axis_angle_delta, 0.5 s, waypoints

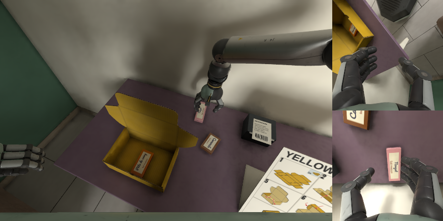R 590 -199 84, -2 -1 -100, 33 94 -1, 62, tips 0 -41 145, 23 39 147, 0 39 147, -23 39 147. L 275 416 191, 14 -40 -91, -30 86 -42, 50, tips 0 35 145, 23 -33 147, 0 -33 146, -23 -33 146. Base. Head 0 52. Camera 129 1 657, 61 0 -79, 0 -100 0

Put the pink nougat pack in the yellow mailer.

right position: 3.4 0.9 0.0; rotation: -0.54 -0.21 -0.81 1.2; gripper: 6.3
left position: 0.0 0.0 0.0; rotation: -0.91 -0.42 0.05 0.4; gripper: 5.0; thumb: 0.0 0.1 0.0; index: 0.0 0.0 0.0; middle: 0.0 0.0 0.0; ring: 0.0 0.0 0.0
base: 0.0 -0.1 0.0
